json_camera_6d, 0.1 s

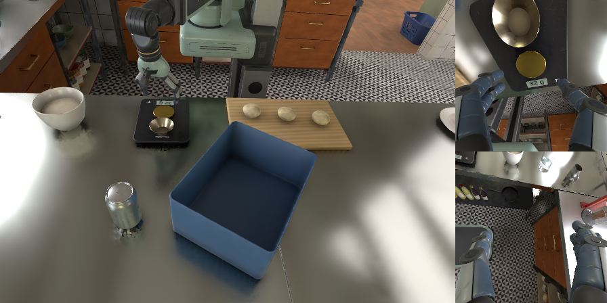R -559 -723 1042, -26 96 11, -91 -21 -35, 126, tips 0 -75 146, 12 74 147, -12 74 147. L -211 -180 876, -1 55 83, -97 -20 12, 89, tips 0 54 145, 12 -52 147, -12 -52 147. Camera 1523, 9 -69 -72
{"right": {"position": [-0.559, -0.723, 1.042], "rotation": [0.312, 0.189, -0.931, -0.914, -0.207, -0.349], "gripper": 0.126, "thumb": [0.000, -0.075, 0.146], "index": [0.012, 0.074, 0.147], "middle": [-0.012, 0.074, 0.147]}, "left": {"position": [-0.211, -0.180, 0.876], "rotation": [-0.229, 0.810, -0.540, -0.973, -0.198, 0.116], "gripper": 0.089, "thumb": [0.000, 0.054, 0.145], "index": [0.012, -0.052, 0.147], "middle": [-0.012, -0.052, 0.147]}}

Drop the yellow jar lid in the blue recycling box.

{"right": {"position": [-0.559, -0.723, 1.042], "rotation": [0.312, 0.189, -0.931, -0.914, -0.207, -0.348], "gripper": 0.126, "thumb": [0.000, -0.075, 0.146], "index": [0.012, 0.074, 0.147], "middle": [-0.012, 0.074, 0.147]}, "left": {"position": [-0.211, -0.178, 0.879], "rotation": [-0.229, 0.810, -0.540, -0.973, -0.198, 0.116], "gripper": 0.087, "thumb": [0.000, 0.051, 0.145], "index": [0.012, -0.050, 0.147], "middle": [-0.012, -0.050, 0.147]}}
